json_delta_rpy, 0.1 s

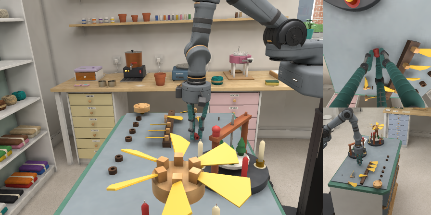R 497 133 857, 1 -1 -100, 60 80 0, 21. Base. Camera 526 959 1256, 11 -94 -33, -99 -10 -4

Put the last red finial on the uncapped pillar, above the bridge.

{"arm": {"position": {"x": -2.6, "y": 2.5, "z": 6.4}, "rotation": {"roll": -1.9, "pitch": -1.0, "yaw": 0.5}, "grip": 0.00}}
